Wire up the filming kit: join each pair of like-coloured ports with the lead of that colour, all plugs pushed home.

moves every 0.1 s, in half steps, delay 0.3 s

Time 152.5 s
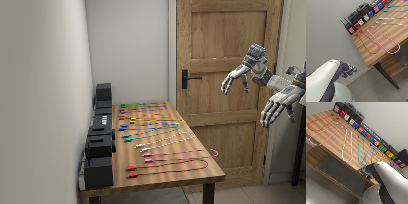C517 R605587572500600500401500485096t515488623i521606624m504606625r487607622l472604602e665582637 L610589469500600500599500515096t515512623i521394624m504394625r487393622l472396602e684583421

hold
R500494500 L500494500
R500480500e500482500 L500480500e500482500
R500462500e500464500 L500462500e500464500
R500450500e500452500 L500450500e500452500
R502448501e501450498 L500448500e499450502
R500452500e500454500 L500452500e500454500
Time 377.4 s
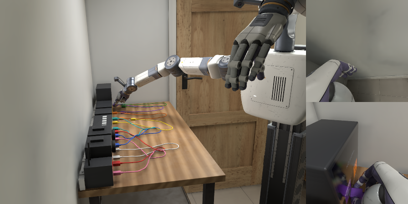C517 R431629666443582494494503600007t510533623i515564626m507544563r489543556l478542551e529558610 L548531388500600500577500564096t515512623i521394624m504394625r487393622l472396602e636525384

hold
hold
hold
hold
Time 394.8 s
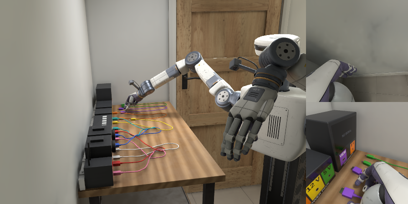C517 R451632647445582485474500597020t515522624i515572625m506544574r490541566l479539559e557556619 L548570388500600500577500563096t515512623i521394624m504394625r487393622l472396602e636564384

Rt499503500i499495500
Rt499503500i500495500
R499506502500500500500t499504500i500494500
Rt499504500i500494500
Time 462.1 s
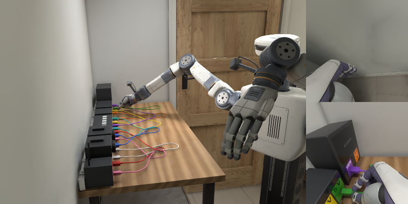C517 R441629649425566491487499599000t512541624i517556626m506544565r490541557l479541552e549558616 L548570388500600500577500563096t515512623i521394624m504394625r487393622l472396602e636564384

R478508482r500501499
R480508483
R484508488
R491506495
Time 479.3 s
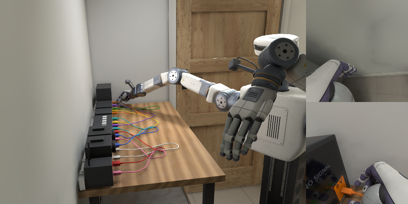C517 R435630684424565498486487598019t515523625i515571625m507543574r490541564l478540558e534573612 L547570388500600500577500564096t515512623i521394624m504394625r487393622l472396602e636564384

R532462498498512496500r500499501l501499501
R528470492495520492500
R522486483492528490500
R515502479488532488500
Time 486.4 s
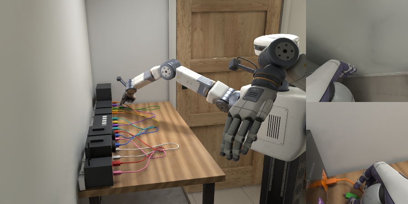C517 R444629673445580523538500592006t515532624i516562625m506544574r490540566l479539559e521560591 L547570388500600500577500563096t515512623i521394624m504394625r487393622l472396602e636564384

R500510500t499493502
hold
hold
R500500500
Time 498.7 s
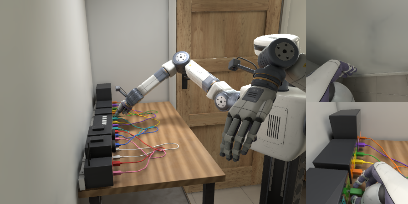C517 R440630611438579501502500600006t511533624i517565626m506544564r490542557l478541551e538553606 L547570388500600500577500564096t515512623i521394624m504394625r487393622l472396602e636564384

Rt501500500i499498500m500500502l500500502
R503500499m500500502
Rr500500502l500500502
R510500503499496506500
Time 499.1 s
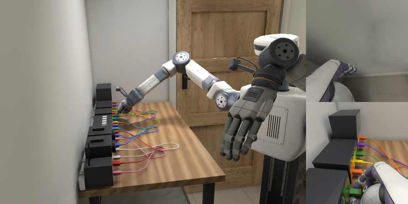C517 R441630611438579501502500600009t515530624i516565625m506543573r490541562l478540556e538553606 L547570388500600500577500563096t515512623i521394624m504394625r487393622l472396602e636564384

R522502511500486516500r500499501
R531504514500478523500r500499501l501500501
R533506515498476527500
R524506510498480520500
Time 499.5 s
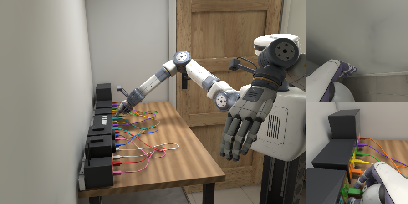C517 R442630611436577500500501600009t515530624i515564626m506543574r490541565l478540558e539552606 L547570388500600500577500563096t515512623i521394624m504394625r487393622l472396602e636564384

R512506503498490511500l500499501
hold
R500500500500500500500
hold
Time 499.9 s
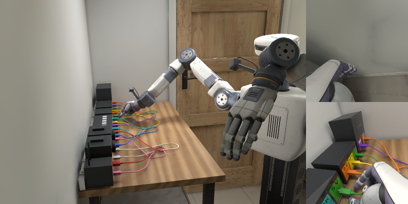C517 R447630613426566489485500599009t515530624i515564626m506543574r490540566l479540559e548549611 L548570388500600500577500563096t515512623i521394624m504394625r487393622l472396602e636564384

hold
hold
hold
R498502499t501505500i501494500
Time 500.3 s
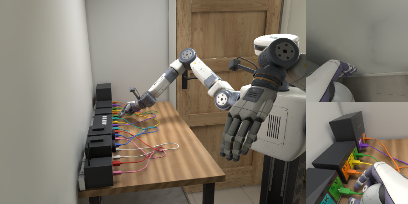C517 R447630613426566488485500599009t515530624i515564626m506543574r490540566l479539560e548549611 L548570388500600500577500563096t515512623i521394624m504394625r487393622l472396602e636564384

R498502499
R497502501t500505500i501494500
R497500501t500504500i501494500
Rt500504500i501494500
R498500499t500504500i501494499
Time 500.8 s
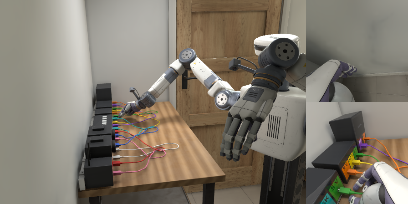C517 R447631613426566489485500599002t515534624i516559626m506543574r490540566l479539560e548550611 L548570388500600500577500563096t515512623i521394624m504394625r487393622l472396602e636564384

R496498495t500504500i500498499
R492496493t500508498i501490497r500500499l500500499
R488496493t502515494i503482493m500500497r500500497l501500497
R486496496t503521491i504475490
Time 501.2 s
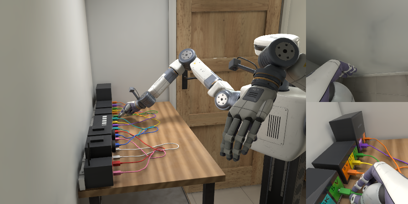C517 R447631613426566489485500599000t515537625i517555626m506543574r490540566l479539560e548550611 L548570388500600500577500563096t515512623i521394624m504394625r487393622l472396602e636564384

R486498496t504521491i504475489m500500497r500500497l501501497
R487500494m500500497r500500497l501500497
Rm500500497r500500497
Rm500500497r500500497l500500498
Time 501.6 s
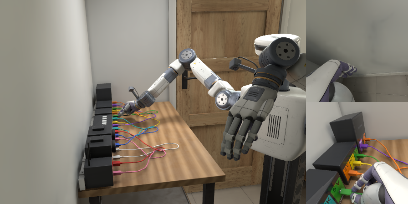C517 R446630613426566489486500599000t514539624i518554626m506543571r490540563l479539557e548550611 L548570388500600500577500563096t515512623i521394624m504394625r487393622l472396602e636564384

Rm500500497r500500497l500500498
R486504492
R484506488m500500497r500501498l500501498
R482508487
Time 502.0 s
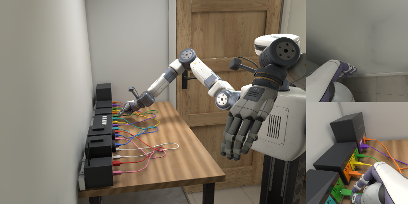C517 R446629613426566489486500599000t513539624i517553626m506543568r490540560l479539554e547550611 L548570388500600500577500563096t515512623i521394624m504394625r487393622l472396602e636564384

R479508488
R482506491m500501498r499501499l500501499
R481504489
R480504490
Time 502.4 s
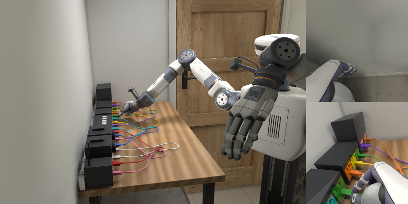C517 R445630612426566490486500599000t513539624i517553626m506543565r491541558l479540552e547551611 L548570388500600500577500563096t515512623i521394624m504394625r487393622l472396602e636564384

R480506490m500501499r500501499l500501499
R484506492
R495506497
R499506497
hold
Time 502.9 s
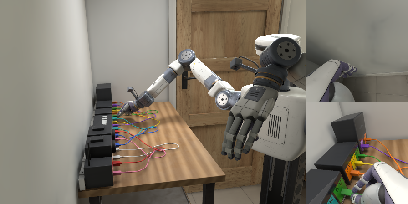C517 R445630612426566490486500599000t513539624i516553626m506545563r490542556l478542551e546551611 L548570388500600500577500563096t515512623i521394624m504394625r487393622l472396602e636564384

hold
hold
R498504496t503516495i503483493m500500501r500501500l500500501
R499502497t501491503i499509502m500499505r500500503l500500503
R499502497t501461502i497540501m500498510r500498508l501498506
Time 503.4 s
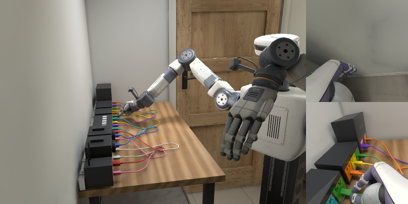C517 R445630612425566489486500599000t514539624i517553626m506545562r490542556l478542551e547550611 L548570388500600500577500564096t515512623i521394624m504394625r487393622l472396602e636564384

R499500497t500452498i499550498m500500508l501497507
R503502499t500461496i498543495m500500506r500499503l500499503
R508500495t501469495i499519496m500500503r500500502l500500502
R515490495t501467493i498513496r500500502l500500502
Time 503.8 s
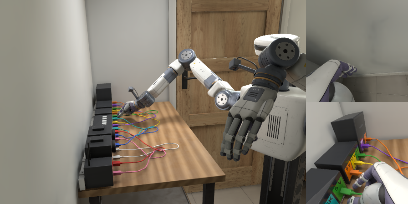C517 R445630612426566489485500599024t515520628i516575629m506543570r490541561l478541555e547550611 L548570388500600500577500564096t515512623i521394624m504394625r487393622l472396602e636564384

R523478497i498510497l500500502
R534462497t500471492i498510497r500500502
R543448503t499488496i500501500l501500501
R558438509t499504502i500497501
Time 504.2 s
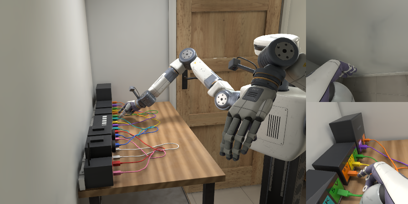C517 R448628614425566489486500599056t516502626i515602625m506544574r490540565l478539559e549549611 L547570388500600500577500563096t515512623i521394624m504394625r487393622l472396602e636564384

R567432513t500510504i501497501e583446490
R576432513e604466509
R577434512e616492525
R570444512e609508528
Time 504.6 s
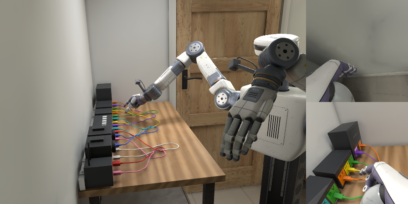C517 R457618614426566489485500599076t515483621i515605624m506544574r490540566l479539560e558540609 L547570388500600500577500564096t515512623i521394624m504394625r487393622l472396602e636564384

R558456512e592516523
R543468507e571522522
R528478503e553532525
R515490502e528526519
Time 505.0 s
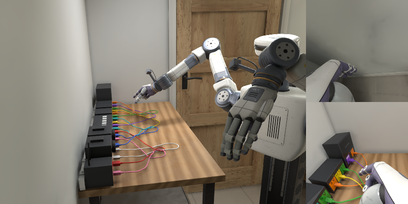C517 R472605616425566489485500599070t515489623i515604624m506544574r490540566l479539560e580536612 L548570388500600500577500563096t515512623i521394624m504394625r487393622l472396602e636564384

R505496503e511514509
hold
R498500499
hold
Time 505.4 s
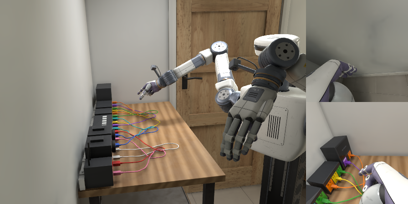C517 R478601617426566488485500599070t515489624i515604624m506544574r490540566l479539560e591542617 L548570388500600500577500563096t515512623i521394624m504394625r487393622l472396602e636564384

hold
hold
hold
hold
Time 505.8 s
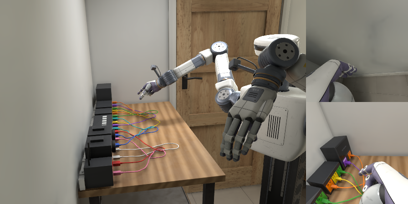C517 R478601617426566489485500599070t515489624i515604624m506544574r490540566l479539560e592542617 L548570388500600500577500563096t515512623i521394624m504394625r487393622l472396602e636564384

hold
hold
hold
hold
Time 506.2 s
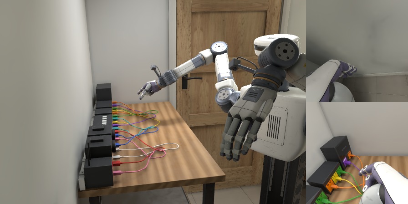C517 R478601617426566489485500599070t515489624i515604624m506544574r490540566l479539560e592542617 L547570388500600500577500563096t515512623i521394624m504394625r487393622l472396602e636564384

hold
hold
hold
hold
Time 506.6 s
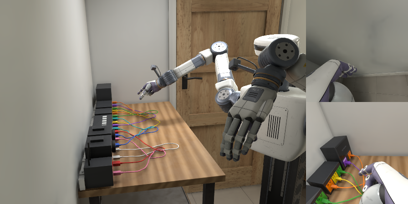C517 R478601617426566489485500599070t515489624i515604624m506544574r490540566l479539560e592542617 L547570388500600500577500563096t515512623i521394624m504394625r487393622l472396602e636564384

done
